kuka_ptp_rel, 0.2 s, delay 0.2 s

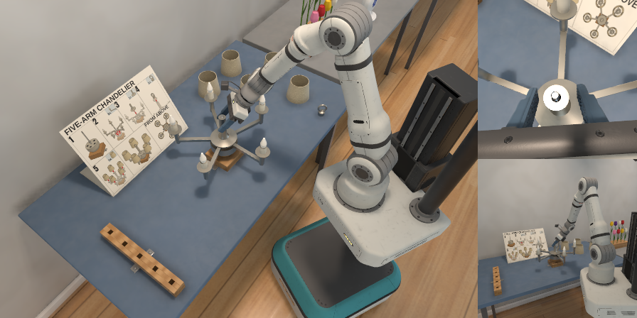R joints 66 20 126 79 27 63, 358 -422 195, 58 -20 -79, -33 -94 0, 50. Torso joints 464. Base. Camera 676 426 1157, -25 -56 -79, -90 43 -2

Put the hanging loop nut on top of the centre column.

PTP_REL {A1 2.35, A2 -3.52, A3 1.55, A4 -9.30, A5 0.77, A6 7.72}
GRIP(47.1)
